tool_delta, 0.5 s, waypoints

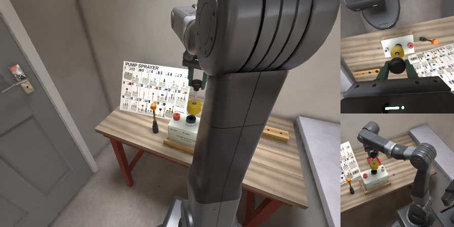R 103 331 553, 0 100 0, -88 0 48, 42. Base. Camera 676, 0 66 75, 100 0 0

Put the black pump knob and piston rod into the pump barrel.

R504505512500500500490 B500500500
